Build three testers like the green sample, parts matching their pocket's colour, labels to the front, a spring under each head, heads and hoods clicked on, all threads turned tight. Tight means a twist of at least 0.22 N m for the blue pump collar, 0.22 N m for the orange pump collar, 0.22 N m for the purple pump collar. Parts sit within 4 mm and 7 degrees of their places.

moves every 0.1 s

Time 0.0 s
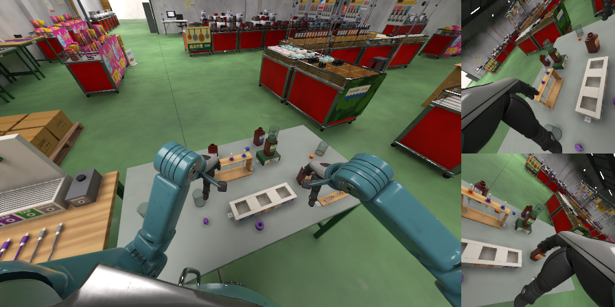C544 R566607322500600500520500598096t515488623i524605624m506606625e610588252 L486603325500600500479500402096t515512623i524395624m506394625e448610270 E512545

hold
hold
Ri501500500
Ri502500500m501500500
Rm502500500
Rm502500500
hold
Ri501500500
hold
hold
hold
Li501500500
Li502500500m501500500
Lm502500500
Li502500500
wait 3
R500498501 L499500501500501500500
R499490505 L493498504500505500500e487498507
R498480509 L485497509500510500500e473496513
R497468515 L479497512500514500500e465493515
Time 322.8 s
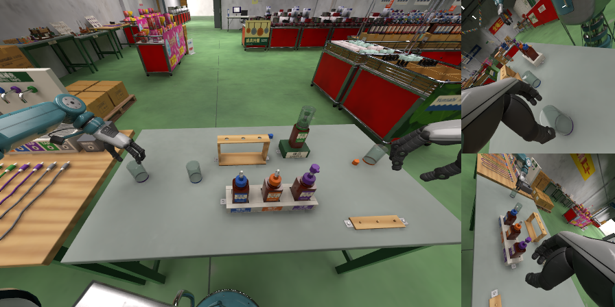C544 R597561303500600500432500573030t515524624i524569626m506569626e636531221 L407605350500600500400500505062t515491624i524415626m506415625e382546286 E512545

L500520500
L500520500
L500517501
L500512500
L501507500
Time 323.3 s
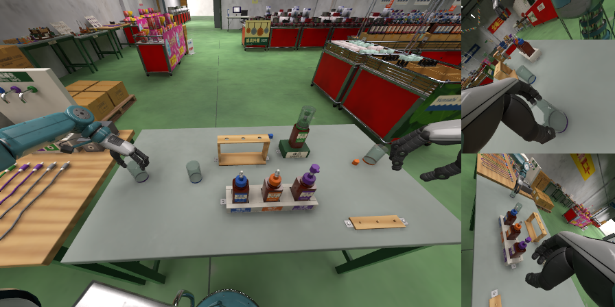C544 R597561303500600500432500573030t515524624i524569626m506569626e636531221 L407614350499600500400499505062t515491624i524415626m506415625e384550287 E512545

L500503500
L500501500
hold
Lt500497500i500502500m500503500
Lt500495500i500505500m500505500
Lt500495500
Lt500495500i500505500m500505500
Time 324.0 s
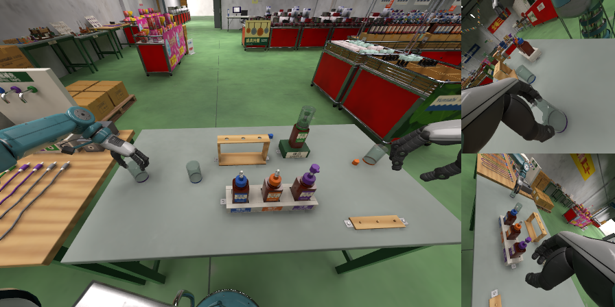C544 R597561303500600500432500573030t515524624i524569626m506569626e636531221 L407615350499600500400499505054t515487624i524419626m506419625e384550287 E512545

Lt500496500i500505500m500505500
Lt500496500i500505500m500505500
Lt500501500i500505500m501505500
Lt500499500i500501500m501500500
Lt500494499i499502499m500501499
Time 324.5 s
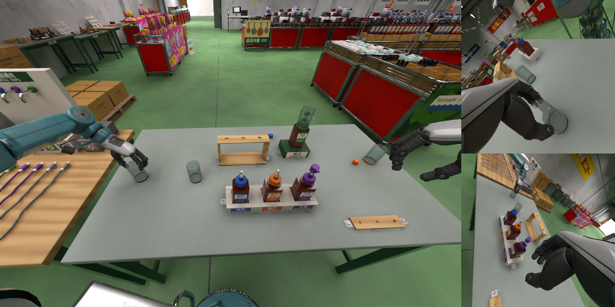C544 R597561303500600500432500573030t515524624i524569626m506569626e636531221 L407615350499600500400499505048t515487624i524424626m507424625e384550287 E512545

Lt500489499i499502499m500502499
L500499500t500488498i499504499m500504499
L500494500i500506500m500505500e499494500
L500488500t501490499m500506499
L500482500
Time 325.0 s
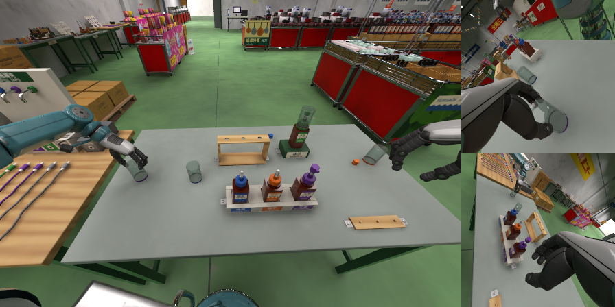C544 R597561303500600500432500573030t515524624i524569626m506569626e636531221 L407612350499600500400499505045t515483624i524424626m507423625e383548287 E512545

L500480500i499506499
L500487500
L500496500
hold
hold
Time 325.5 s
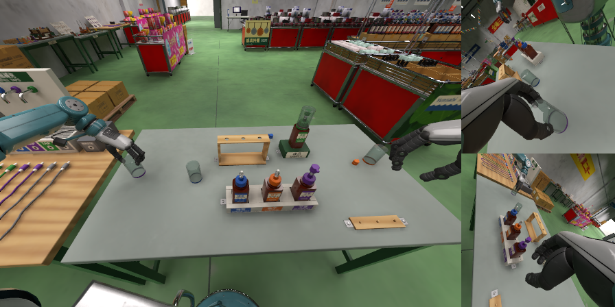C544 R597561303500600500432500573030t515524624i524569626m506569626e636531221 L407607350499600500400499505045t516484624i524424625m507424625e383546286 E512545

L505490499
L513480498
L525474496
L536472494
L543472493
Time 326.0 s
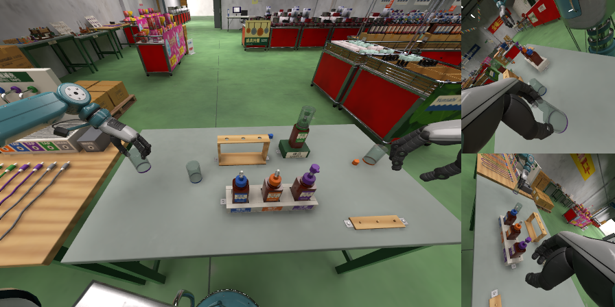C544 R597561303500600500432500573030t515524624i524569626m506569626e636531221 L419595348499600500400499505045t516484624i524424625m507424625e381544285 E512545

L547474493
L549477492e504492506
L549479492
L549480492
L550481492
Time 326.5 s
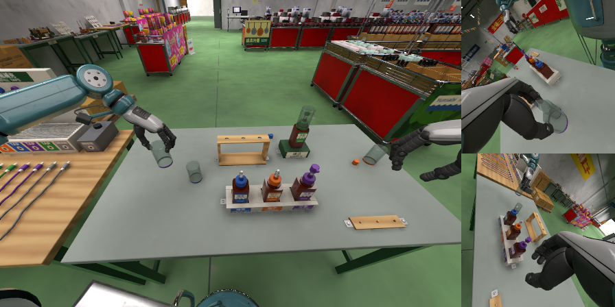C544 R597561303500600500432500573030t515524624i524569626m506569626e636531221 L446583344499600500400499505045t516484624i524424625m507424625e384540289 E512545

L550482492
L550483492e516493517
L550484492e519491519
L551484492e523491521
L551485492e527492522
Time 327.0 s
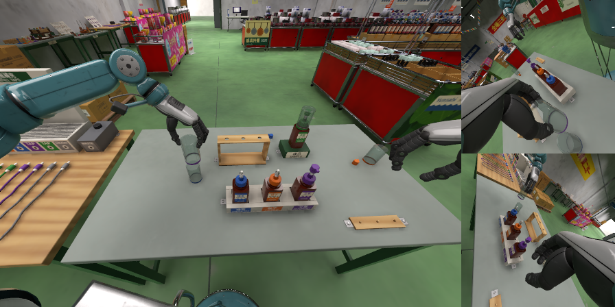C544 R597561303500600500432500573030t515524624i524569626m506569626e636531221 L470575340499600500400499505045t516484624i524424625m507424625e394536299 E512545

L551485492e529490521
L551486491
L551486492
L552486492
L551487492501500500500
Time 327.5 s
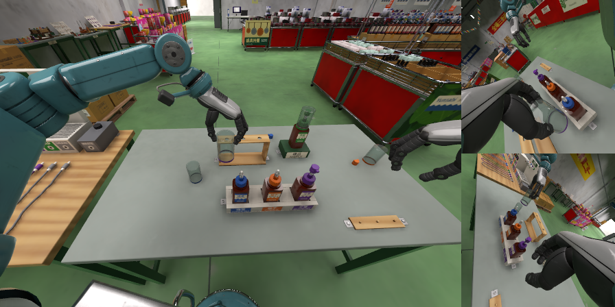C544 R597561303500600500432500573030t515524624i524569626m506569626e636531221 L501567335499600500400499505045t516484624i524424625m507424625e412532310 E512545

L551488492e540486513
L552489492e543487511
L552490491e544488508
L552490491
L552491492
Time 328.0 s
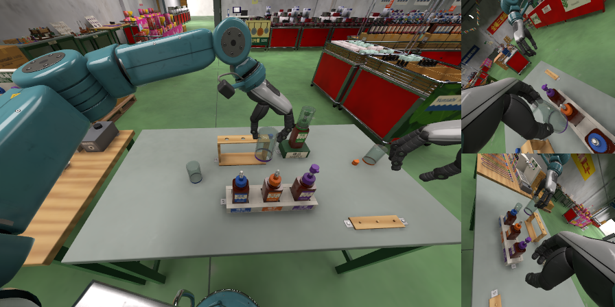C544 R597561303500600500432500573030t515524624i524569626m506569626e636531221 L527562332498600500400498506045t516484624i524424625m507424625e436525316 E512545

L553493492
L553495492e549493495
L553497491e550493491
L551501492
L547505493
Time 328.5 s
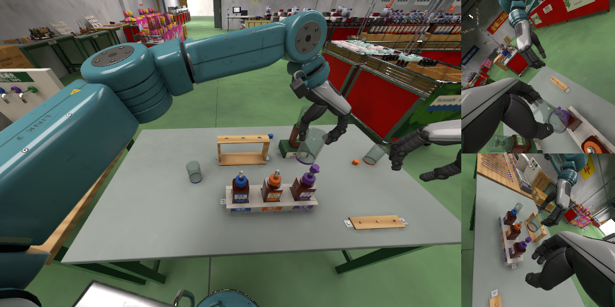C544 R597561303500600500432500573030t515524624i524569626m506569626e636531221 L558560327498600500400498505045t516484624i524424625m507424625e464522313 E512545

L534511495
L519514497
L507510499
L502503500
hold
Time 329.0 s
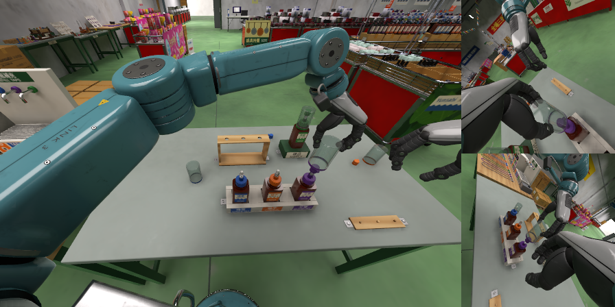C544 R597561303500600500432500573030t515524624i524569626m506569626e636531221 L566564325499600500400499505045t516484624i524424625m507424625e474525309 E512545

hold
L500504500
L500508500501500500500
L500509500
L499508500
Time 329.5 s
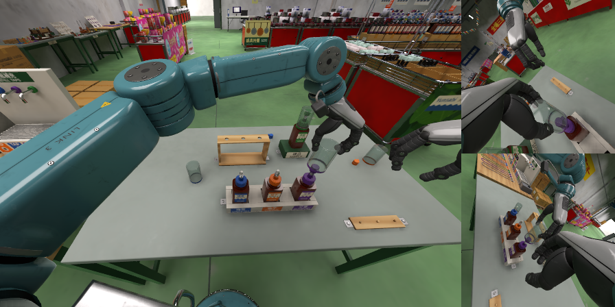C544 R597561303500600500432500573030t515524624i524569626m506569626e636531221 L566567325499600501400499505045t516484624i524424625m507424625e474527310 E512545

L499512500
L500517500
L500521500e499508502
L500523501t502489499i500504500m499505499e499509502
L500524500e499512502
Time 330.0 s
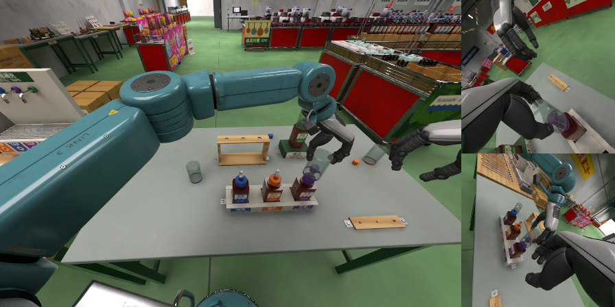C544 R597561303500600500432500573030t515524624i524569626m506569626e636530221 L566577326499600501400499505045t516484624i524424626m506424625e473531311 E512545

L500525500e500514502
L500521500e500511501
L500517500e501508501
L500511500
L500506500
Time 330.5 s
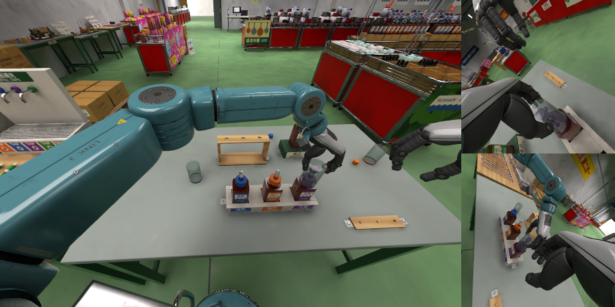C544 R597561303500600500432500573030t515524624i524569626m506569626e636531221 L566586325499600501400499505045t517484624i524424626m506423625e473536311 E512545

L500502500t499490499i500505499
hold
L500501500
hold
Lt500492499i500503499m500504499
Lt500497500i500501500m500501500
Lt500501500i500499500m500499500
Lt500501500i500499500m500499500
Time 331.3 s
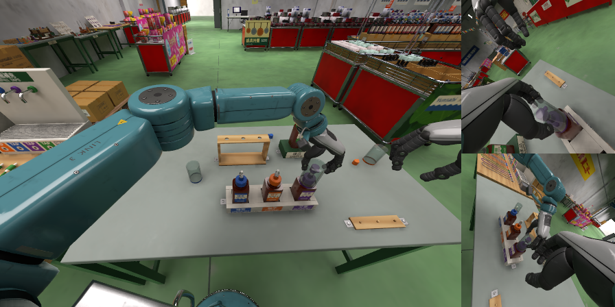C544 R597561303500600500432500573030t515524624i524569626m506569626e636530221 L566587325499600501400499505048t516486625i525423625m506422625e473536311 E512545

Lt500502500i500498500m500498500
Lt500502500i500497500m500497500
Lt500505500i500494500m500495500
Lt500504500i499495500
hold
Lm501499500
L500499500t499500500
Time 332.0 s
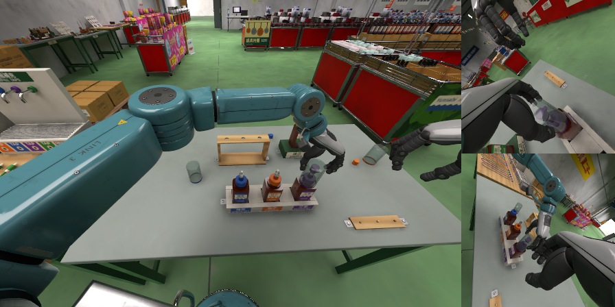C544 R597561303500600500432500573030t515524624i524569626m506569626e636530221 L566587325499600501400499505058t516490625i524417625m506417625e473536311 E512545

L499495500
L499490500
L499485501499500499500
L500482501
L500484500
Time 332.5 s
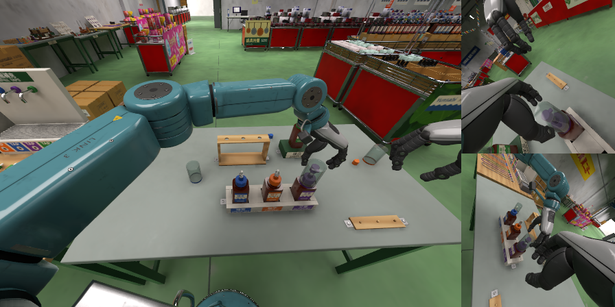C544 R597561303500600500432500573030t515524624i524569626m506569626e636530221 L565581326500600501400500505058t515490625i524417625m507417625e472534311 E512545

L500489499
L500495500500501499500
hold
hold
L500500500t500497500i500503500m500503500
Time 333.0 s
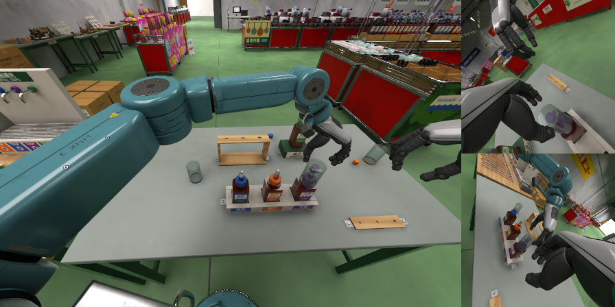C544 R597561303500600500432500573030t515524624i524569626m506569626e636530221 L565578326501600501400501506058t515490625i524417625m507417625e472533311 E512545

Lt500492500i500508500m500508500
Lt500488500i500512500m500512500
Lt500489500i500512500m500512500
Lt500489500i500511500m500510500
Lt500497500i500505500m500505500
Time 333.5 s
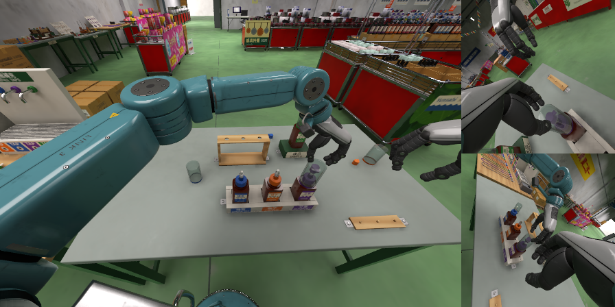C544 R597561303500600500432500573030t515524624i524569626m506569626e636531221 L565578326501600501400501506028t515476625i524433626m507432625e472533311 E512545

Lt500496500i500503500m500503500
hold
Lt500494498i500504499m500503499
Lt500498500i500501500m500501500
Lt500499500
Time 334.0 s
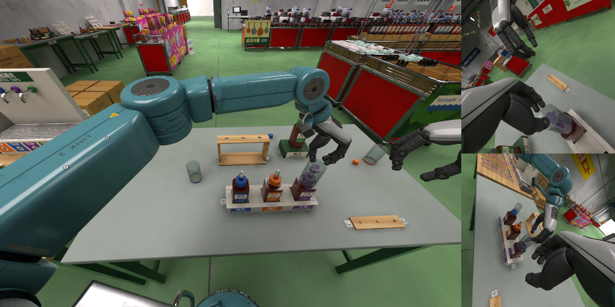C544 R597561303500600500432500573030t515524624i524569626m506569626e636531221 L565578326501600501400501506021t515471624i524436625m507435625e472533311 E512545

L500504500
L500508500
L500509500
L500507500
L500507500
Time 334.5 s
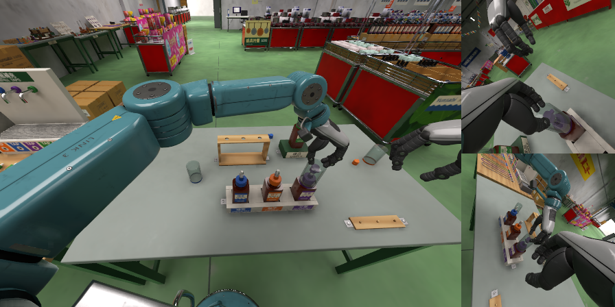C544 R597561303500600500432500573030t515524624i524569626m506569626e636531221 L565580326501600501400501506022t515472624i524435625m507435625e472534312 E512545

L500509500
L500512500
L500514500
L500515501i500499500
L500517501t500498500m500499500
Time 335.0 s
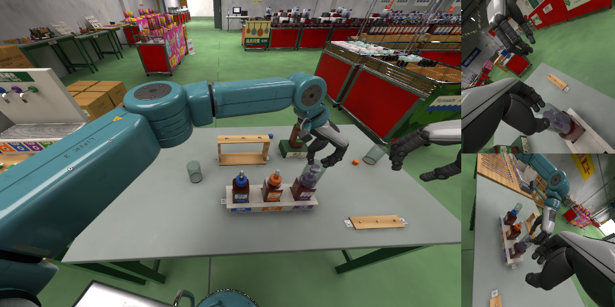C544 R597561303500600500432500573030t515524624i524569626m506569626e636531222 L565581326501600501400501506022t515472624i524435625m507435625e472535312 E512545

Li500499500
hold
hold
L500506501e500499501
L499496501t501496500i500501500m500502500
L495489501500499500500t501492498i500504499m500504499
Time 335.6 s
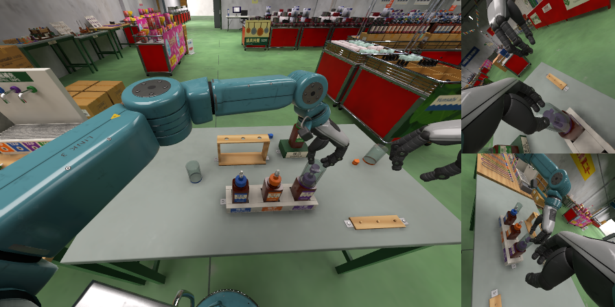C544 R597561303500600500432500573030t515524624i524569626m506569626e636530221 L565580326500600500400500506021t515471624i524435625m507435625e472533311 E512545

L487482501500498499500t500501500i500500501m500500501
L473482502500497499500i500499501m500498501
L460483503500495500500
L452485504499494500500m500499500e451486509
L449486504499494500500e448486505
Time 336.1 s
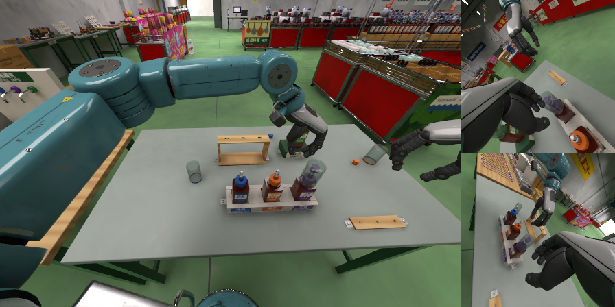C544 R597561303500600500432500573030t515524624i524569626m506569626e636531221 L546571327501600500400501498022t515471624i524435626m507435626e454527316 E512545

L448488504500495500500e447489501
L447490504500495501500
L447491504499494501500
L447491504499494501500
L447491505499494501500e451496487
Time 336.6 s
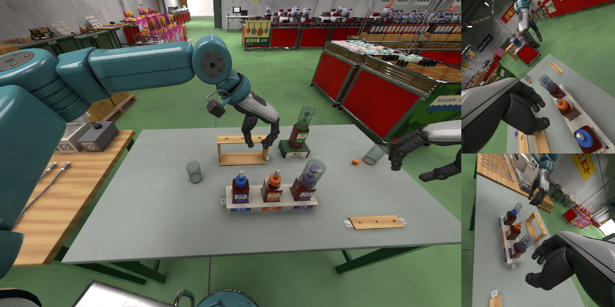C544 R597561303500600500432500573030t515524624i524569626m506569626e636531221 L517565329500600501401501487022t515471624i524435626m507435626e426524314 E512545

L447492505499494500500
L447492504500495500500
L447493504500495501500
L447493504499494501500
L447494504499494501500
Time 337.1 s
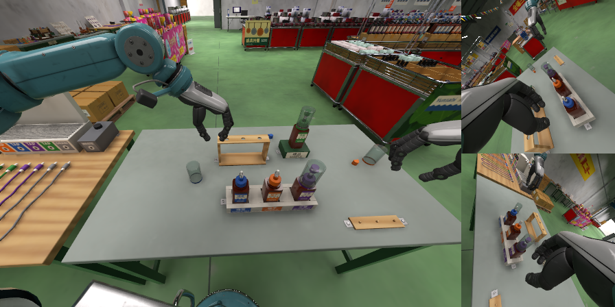C544 R597561303499600500432500573030t515524624i524569626m506569626e636531221 L488561331501600500403501476022t515471624i524435626m507435626e401526303 E512545

Re500501500 L447495504500495501500e464504472
L447495505500495501500e467505471
L447496505500494500500e470507471
R500500500 L448497504499494500500e473508470
L448499504499494501500
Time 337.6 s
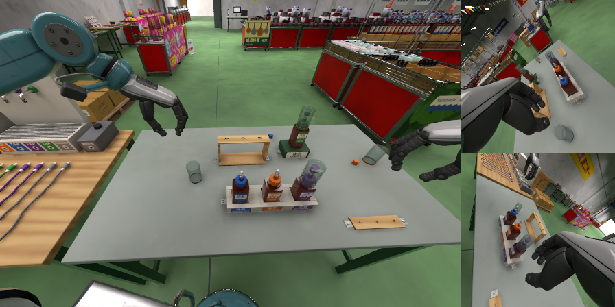C544 R597561303500600500432500573030t515524624i524569626m506569626e636531221 L460559333501600500406501466022t515471624i524435626m507435626e383530287 E512545

L451501504500495501500
L463505503500496501500
L476507502500497500500
L488506501
hold
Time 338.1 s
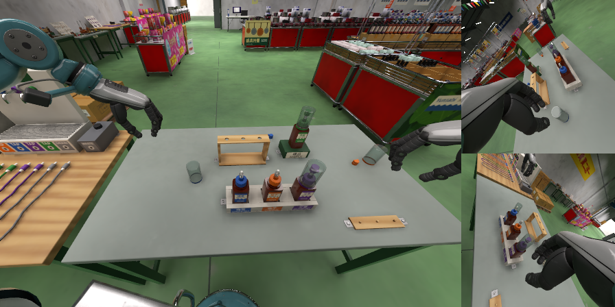C544 R597561303500600500432500573030t515524624i524569626m506569626e636531221 L445561334501600500408501461022t515471624i524435626m507435626e376533276 E512545

hold
hold
B500498503
B500494511
B501488522
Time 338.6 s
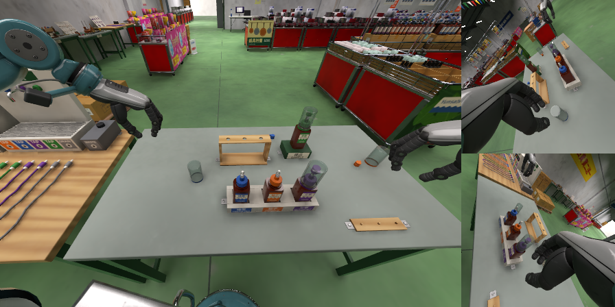C544 R597561303500600500432500573030t515524624i524569626m506569626e636531220 L445561334501600500408501461022t515471624i524435626m507435626e376533278 E512545

B502482533
B503476543
B503470552
B504466560
B505463567
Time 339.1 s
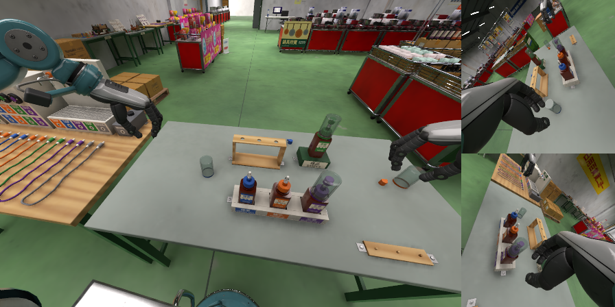C544 R597561303500600500432500573030t515524624i524569626m506569626e634531218 L445561335501600500408501461022t515471624i524435626m507435626e376533280 E512545

B505461572
B506459574
B506458575
B506458575
B505460573
